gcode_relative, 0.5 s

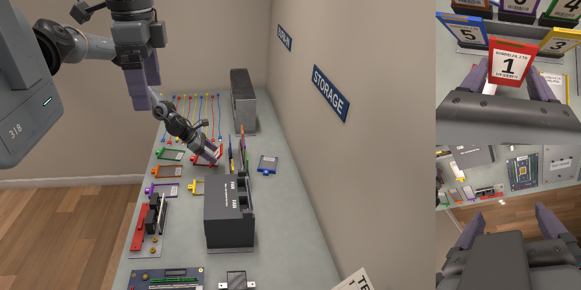R 381 -88 600, 0 0 -100, 0 -100 0, 94. L 475 394 83, 68 2 -73, -4 -100 -6, 69. Base. Camera 511 -560 806, -1 82 -58, 100 -1 -4

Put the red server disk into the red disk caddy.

T2 G91 G1 X-37.1 Y41.5 Z-13.5 A1.2 B37.8 C-3.2 S58.0
